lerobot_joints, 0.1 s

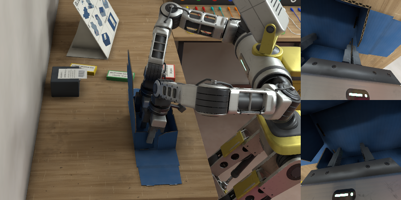R joints 99 20 -113 100 -93 67 -101, 441 -49 16, 14 0 -99, -1 100 0, 55. L joints 113 28 -123 110 -88 62 -100, 430 106 51, 18 1 -98, -2 100 1, 4. Torso joints 292. Base. Camera 595 1378 1093, -10 -82 -57, -99 9 5
{"right_j1.pos": 99.0, "right_j2.pos": 20.2, "right_j3.pos": -113.0, "right_j4.pos": 99.7, "right_j5.pos": -92.8, "right_j6.pos": 67.3, "right_j7.pos": -101.0, "right_grip.pos": 50, "left_j1.pos": 112.7, "left_j2.pos": 27.9, "left_j3.pos": -123.0, "left_j4.pos": 110.5, "left_j5.pos": -88.5, "left_j6.pos": 61.6, "left_j7.pos": -99.8, "left_grip.pos": 3, "t1.pos": 291.6, "forward.pos": 0.0, "left.pos": 0.0, "turn_left.pos": 0.0}

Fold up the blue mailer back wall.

{"right_j1.pos": 98.0, "right_j2.pos": 20.2, "right_j3.pos": -113.8, "right_j4.pos": 99.2, "right_j5.pos": -93.5, "right_j6.pos": 66.4, "right_j7.pos": -101.0, "right_grip.pos": 50, "left_j1.pos": 108.7, "left_j2.pos": 26.6, "left_j3.pos": -125.0, "left_j4.pos": 108.1, "left_j5.pos": -91.8, "left_j6.pos": 58.3, "left_j7.pos": -99.7, "left_grip.pos": 4, "t1.pos": 290.6, "forward.pos": 0.2, "left.pos": 0.0, "turn_left.pos": 0.0}
